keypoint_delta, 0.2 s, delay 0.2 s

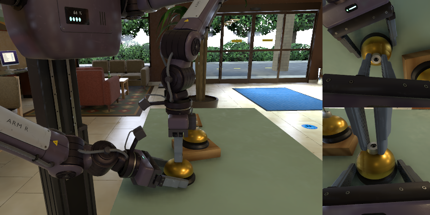R 30 337 549, 85 41 33, 36 0 -93, 92. L 40 284 553, 0 100 0, 7 0 100, 22. Base. Camera 352, -1 26 96, 100 2 0

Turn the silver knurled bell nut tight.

R500500500504499490496499509 L500501500511499513487499487 B500500500
